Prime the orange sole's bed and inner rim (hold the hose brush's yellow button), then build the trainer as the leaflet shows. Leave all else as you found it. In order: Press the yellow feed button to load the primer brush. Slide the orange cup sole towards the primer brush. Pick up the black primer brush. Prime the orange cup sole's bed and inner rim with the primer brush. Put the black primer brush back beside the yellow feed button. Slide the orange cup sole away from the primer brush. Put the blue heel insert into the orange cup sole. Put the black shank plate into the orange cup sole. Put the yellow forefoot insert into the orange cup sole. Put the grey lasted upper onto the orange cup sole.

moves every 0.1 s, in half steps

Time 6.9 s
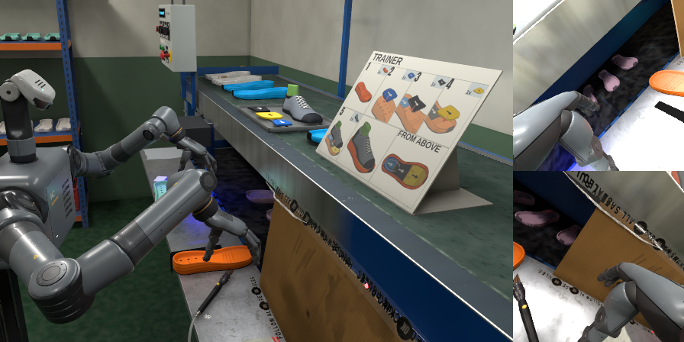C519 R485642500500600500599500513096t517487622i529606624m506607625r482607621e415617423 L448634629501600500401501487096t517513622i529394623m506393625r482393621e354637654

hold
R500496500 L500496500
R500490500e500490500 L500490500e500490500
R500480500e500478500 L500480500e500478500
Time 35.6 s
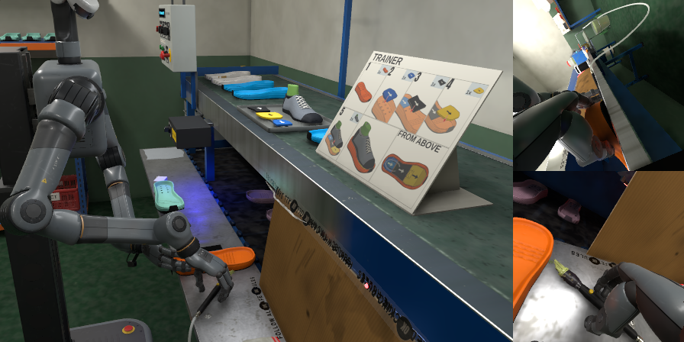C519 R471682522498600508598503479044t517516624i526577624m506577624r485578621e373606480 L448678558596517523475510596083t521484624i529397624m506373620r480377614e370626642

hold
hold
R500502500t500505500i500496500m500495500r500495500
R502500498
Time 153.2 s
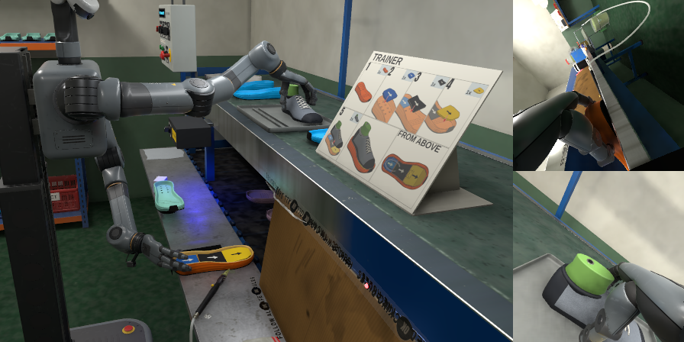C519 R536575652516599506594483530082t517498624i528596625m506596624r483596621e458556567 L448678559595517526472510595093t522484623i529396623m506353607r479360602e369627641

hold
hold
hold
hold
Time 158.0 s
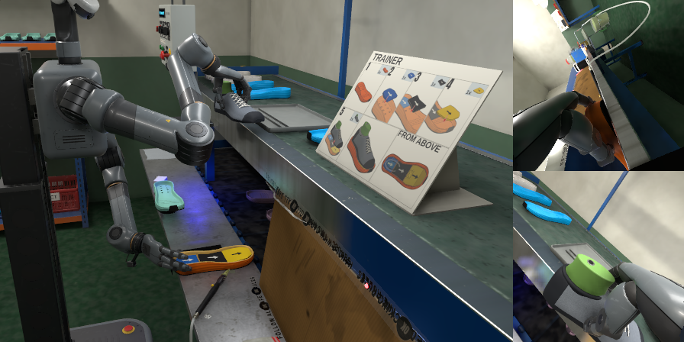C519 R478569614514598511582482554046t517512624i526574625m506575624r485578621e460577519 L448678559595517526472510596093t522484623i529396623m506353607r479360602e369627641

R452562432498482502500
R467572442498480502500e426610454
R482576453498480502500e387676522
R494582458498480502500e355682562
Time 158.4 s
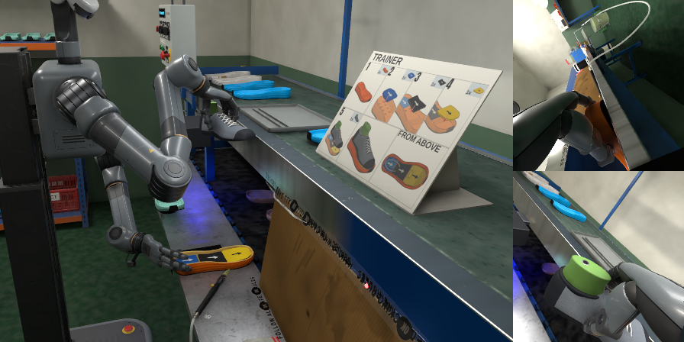C519 R470584601512599513574483566046t517512624i526574625m506575624r485578620e444601511 L448678559595517526472510595093t522484623i529396623m506353607r479360602e369627641

R500588460498480502500e345642554
R502594456498478502500e355592520
R502598454500476500500e375550476
R502600454500476500500e399522447
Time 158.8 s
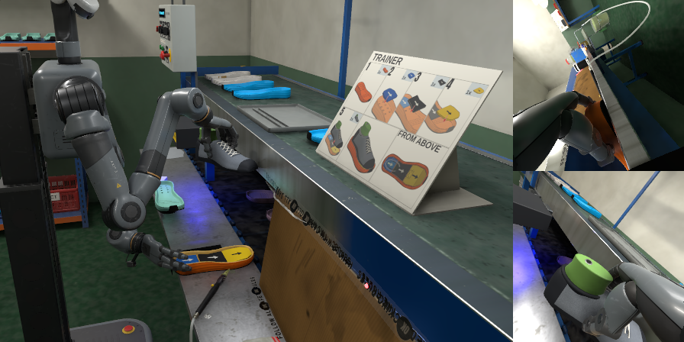C519 R470604592508599515562483577046t519512624i526574625m506574624r485576620e413623515 L448678559595517526472510595093t522484623i529396623m506353607r479360602e369626641

R500598454498472500500e419506440
R500596456498468502500e433496441
R496586456500466502500e449488449
R494574454500464502500t502544486i498476493r500496500e466486454
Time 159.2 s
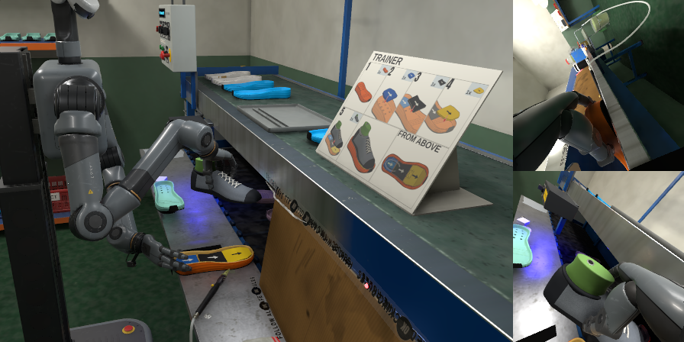C519 R470625583504599516543484589046t518512624i526574625m506574624r485577620e398622503 L448678559595517526472510595093t522484623i529396623m506353607r479360602e369626641

R494562456500462500500e482486459
R494554460500462500500
R492548462500462502500
R490544462500462502500
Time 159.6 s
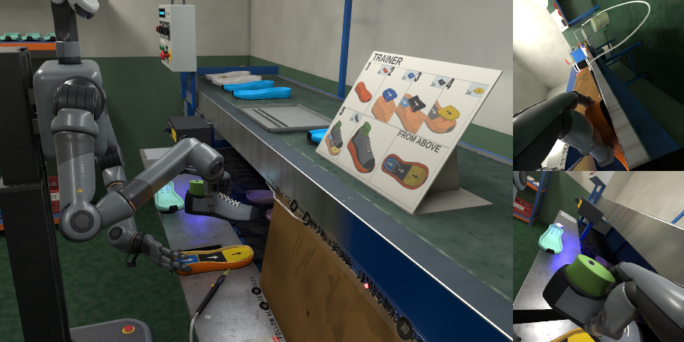C519 R468638574498599517517484597046t516512624i526574625m506575625r485578621e396619495 L448678559595517526472510595093t522484623i529396623m506353607r479360602e369627641

R490542462500462502500
R490542462500462502500
R492542462500462500500
R492542462500462500500
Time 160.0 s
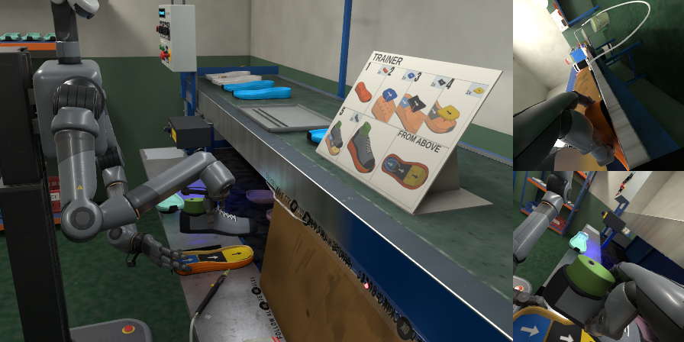C519 R466648566493598516488483598046t516512624i526574625m506575625r485578621e399616491 L448678559595517526472510595093t522484623i529396623m506353607r479360602e369627641

R492536466500466502500
R493530472498470502500
R495520482498480500500t505544487
R498506492500492500500
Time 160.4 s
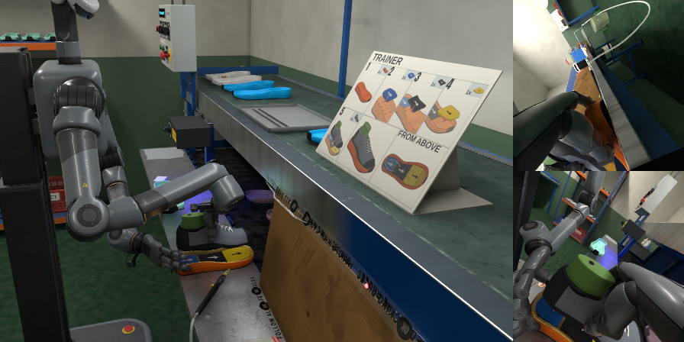C519 R464656560489598514468483593046t516512624i526574625m506575625r485578621e403614489 L448678559595517526472510595093t522484623i529396623m506353607r479360602e369627641

hold
hold
hold
hold
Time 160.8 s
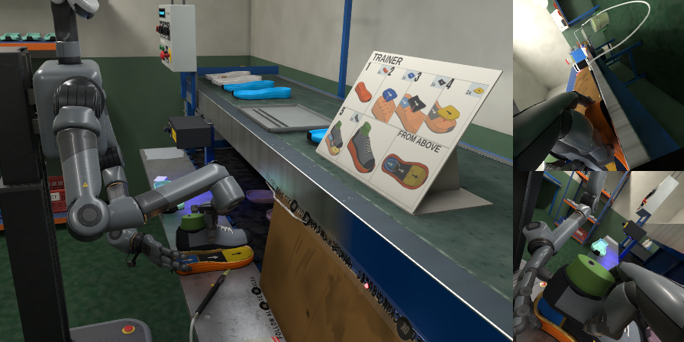C519 R464656559488598514467483593046t516512624i526574625m506575625r485578621e403614489 L448678559595517526472510595093t522484623i529396623m506353607r479360602e369627641

hold
hold
hold
hold
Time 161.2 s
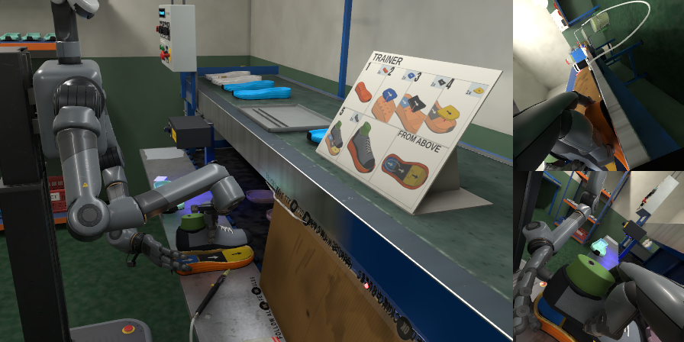C519 R464656559488598514467483593046t516512624i526574625m506575625r485578621e403614489 L448678559595517526472510595093t522484623i529396623m506353607r479360602e369627641

R498496502
Rt506544487r500495499
hold
hold
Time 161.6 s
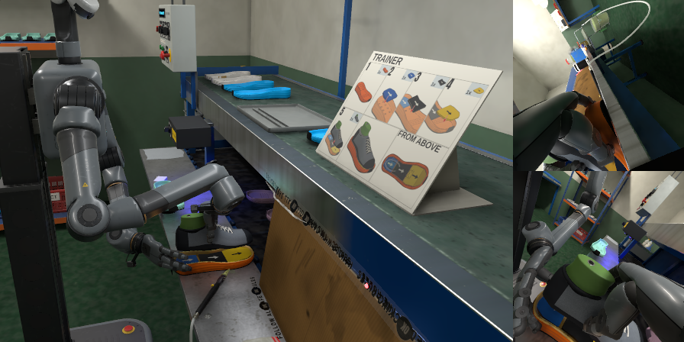C519 R464656560488598514467483593046t517512624i526574625m506575625r485577621e403614489 L448678559595517526472510595093t522484623i529396623m506353607r479360602e369627641

R498514502500502498500
R494532506500502496500
R494536506498502496500
R496530504
